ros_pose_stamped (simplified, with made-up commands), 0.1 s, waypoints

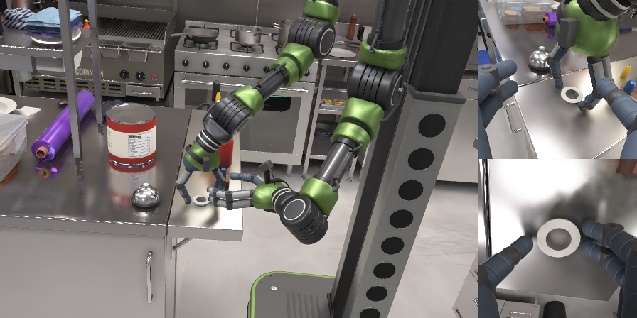R 421 169 20, -3 -1 -100, -93 -37 3, 50, tips 0 -34 145, 12 33 146, -12 33 146. L 359 238 106, 89 -43 -17, -44 -90 0, 81, tips 0 50 146, 12 -48 147, -12 -48 147. Base. Camera 330 1110 652, 0 -88 -48, -99 -5 9
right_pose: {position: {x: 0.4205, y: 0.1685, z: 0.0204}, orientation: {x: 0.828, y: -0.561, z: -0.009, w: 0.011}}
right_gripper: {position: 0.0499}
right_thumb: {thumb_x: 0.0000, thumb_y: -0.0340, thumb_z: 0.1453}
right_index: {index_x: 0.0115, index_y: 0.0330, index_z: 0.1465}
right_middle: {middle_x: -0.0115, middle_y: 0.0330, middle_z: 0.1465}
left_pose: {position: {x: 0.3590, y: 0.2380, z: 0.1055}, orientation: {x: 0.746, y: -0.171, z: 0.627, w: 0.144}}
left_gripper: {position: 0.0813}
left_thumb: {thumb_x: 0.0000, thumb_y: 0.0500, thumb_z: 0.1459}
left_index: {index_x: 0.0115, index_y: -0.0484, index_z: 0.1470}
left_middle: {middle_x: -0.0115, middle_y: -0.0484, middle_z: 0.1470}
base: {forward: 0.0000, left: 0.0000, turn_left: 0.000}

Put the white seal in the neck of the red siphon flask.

right_pose: {position: {x: 0.4199, y: 0.1687, z: 0.0153}, orientation: {x: 0.828, y: -0.561, z: -0.009, w: 0.010}}
right_gripper: {position: 0.0427}
right_thumb: {thumb_x: 0.0000, thumb_y: -0.0306, thumb_z: 0.1453}
right_index: {index_x: 0.0115, index_y: 0.0301, index_z: 0.1465}
right_middle: {middle_x: -0.0115, middle_y: 0.0301, middle_z: 0.1465}
left_pose: {position: {x: 0.3591, y: 0.2380, z: 0.1051}, orientation: {x: 0.746, y: -0.171, z: 0.627, w: 0.144}}
left_gripper: {position: 0.0817}
left_thumb: {thumb_x: 0.0000, thumb_y: 0.0502, thumb_z: 0.1459}
left_index: {index_x: 0.0115, index_y: -0.0487, index_z: 0.1470}
left_middle: {middle_x: -0.0115, middle_y: -0.0487, middle_z: 0.1470}
base: {forward: -0.0002, left: -0.0002, turn_left: 0.000}
